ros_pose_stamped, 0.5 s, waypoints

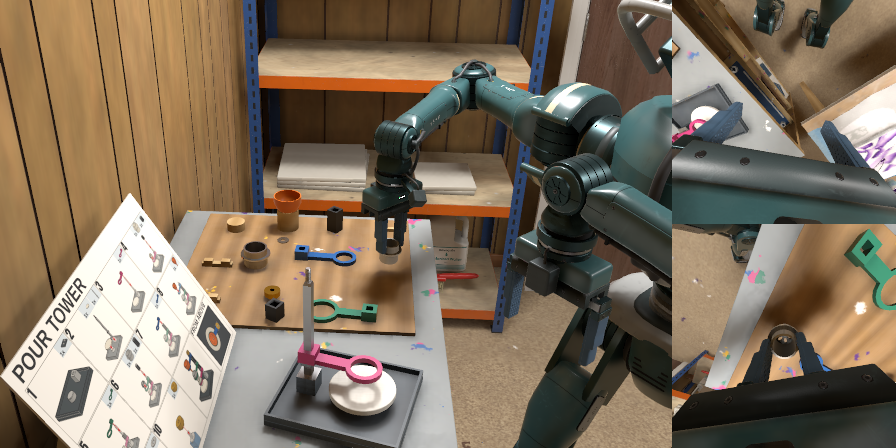R 236 -434 76, 0 0 -100, 100 4 0, 34. L 352 6 198, 0 0 -100, 0 100 0, 110. Base. Camera 1010 422 754, -53 -70 -49, -80 60 1
right_pose: {position: {x: 0.2356, y: -0.4336, z: 0.0765}, orientation: {x: -0.692, y: -0.722, z: -0.001, w: 0.001}}
right_gripper: {position: 0.0339}
left_pose: {position: {x: 0.3521, y: 0.0063, z: 0.1976}, orientation: {x: 0.000, y: 1.000, z: 0.000, w: 0.000}}
left_gripper: {position: 0.1100}
base: {forward: 0.0000, left: 0.0000, turn_left: 0.000}

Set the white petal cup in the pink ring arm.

right_pose: {position: {x: 0.3311, y: -0.3446, z: 0.1243}, orientation: {x: -0.871, y: -0.492, z: 0.001, w: 0.001}}
right_gripper: {position: 0.0001}
left_pose: {position: {x: 0.3522, y: 0.0064, z: 0.1976}, orientation: {x: 0.000, y: 1.000, z: 0.000, w: 0.000}}
base: {forward: 0.0001, left: -0.0004, turn_left: 0.000}
